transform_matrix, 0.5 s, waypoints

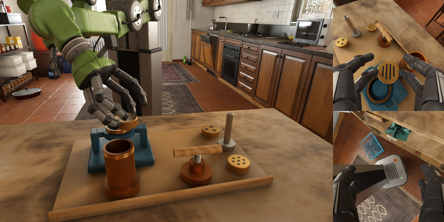R 267 -6 156, -18 43 -88, 89 -31 -33, 126, tips 18 -74 147, 18 74 147, -18 74 147, -18 -74 147. L 512 446 144, -5 69 -72, 100 7 -1, 58, tips 18 37 147, 18 -37 146, -18 -29 147, -18 30 147. Base. Camera 849 721 328, -81 -44 -39, -48 88 0
right matrix: 0.413 0.893 -0.179 0.267 0.849 -0.306 0.431 -0.006 0.330 -0.330 -0.884 0.156; gripper: 0.126; thumb: 0.018 -0.074 0.147; index: 0.018 0.074 0.147; middle: -0.018 0.074 0.147; ring: -0.018 -0.074 0.147
left matrix: -0.047 0.997 -0.054 0.512 0.716 0.071 0.694 0.446 0.696 -0.006 -0.718 0.144; gripper: 0.058; thumb: 0.018 0.037 0.147; index: 0.018 -0.037 0.146; middle: -0.018 -0.029 0.147; ring: -0.018 0.030 0.147
base: 0.000 0.000 0.000

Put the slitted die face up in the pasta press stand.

right matrix: 0.422 0.890 -0.173 0.267 0.844 -0.316 0.433 -0.005 0.331 -0.329 -0.884 0.155
left matrix: -0.049 0.997 -0.054 0.494 0.716 0.072 0.694 0.409 0.696 -0.005 -0.718 0.130; index: 0.018 -0.037 0.147; middle: -0.018 -0.011 0.141; ring: -0.018 0.011 0.141
base: 0.000 0.000 0.001
